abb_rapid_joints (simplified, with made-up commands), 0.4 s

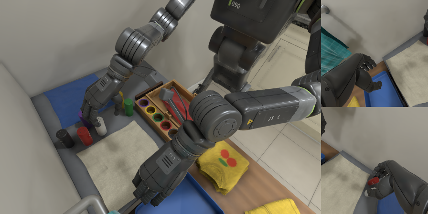R joints 58 -1 -35 57 7 -73 35, 674 -50 186, 7 0 -100, 100 -7 7, 49, tips 15 15 124, 21 79 125, 4 79 125, -13 80 122, -28 82 110. L joints 71 22 -65 56 50 -59 30, 689 172 186, 1 -4 -100, -100 7 -1, 50, tips 15 -15 124, 21 -79 125, 4 -79 125, -13 -79 122, -27 -81 109. Torso joints 380. Base. Camera 782 243 608, -48 -40 -78, -71 70 8
T_ROB_R: MoveAbsJ [58.1,-1.4,-35.3,57.1,6.8,-73.3,35.2], v10, fine, tool0;
T_ROB_R: g_MoveTo 49.4;
T_ROB_R: Set_thumb [14.9,14.7,124.1];
T_ROB_R: Set_index [21.4,78.9,125.3];
T_ROB_R: Set_middle [3.7,79.3,125.4];
T_ROB_R: Set_ring [-12.8,79.9,121.7];
T_ROB_R: Set_little [-27.9,81.6,109.6];
T_ROB_L: MoveAbsJ [71.1,22.1,-64.8,55.8,49.6,-59.2,29.6], v10, fine, tool0;
T_ROB_L: g_MoveTo 49.6;
T_ROB_L: Set_thumb [15.2,-14.6,124.1];
T_ROB_L: Set_index [21.2,-79.3,125.4];
T_ROB_L: Set_middle [4.0,-79.0,125.4];
T_ROB_L: Set_ring [-12.7,-79.3,121.5];
T_ROB_L: Set_little [-27.1,-81.3,109.5];
Set_torso [379.6];
Set_base [0.0,0.0,0.0];

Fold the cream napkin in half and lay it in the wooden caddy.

T_ROB_R: MoveAbsJ [56.6,-3.0,-31.4,57.9,3.2,-73.5,33.0], v150, fine, tool0;
T_ROB_R: Set_thumb [15.0,15.1,124.1];
T_ROB_R: Set_index [21.3,78.7,125.3];
T_ROB_R: Set_middle [3.7,78.6,125.4];
T_ROB_R: Set_ring [-12.7,79.4,121.7];
T_ROB_R: Set_little [-27.8,81.3,109.5];
T_ROB_L: MoveAbsJ [67.7,20.8,-56.8,56.7,43.8,-61.7,27.2], v150, fine, tool0;
T_ROB_L: g_MoveTo 49.7;
T_ROB_L: Set_thumb [15.5,-14.7,124.1];
T_ROB_L: Set_index [21.1,-79.1,125.5];
T_ROB_L: Set_middle [4.0,-78.5,125.3];
T_ROB_L: Set_ring [-12.7,-78.9,121.6];
T_ROB_L: Set_little [-27.1,-81.2,109.4];
Set_torso [339.7];
Set_base [-0.2,0.2,0.0];
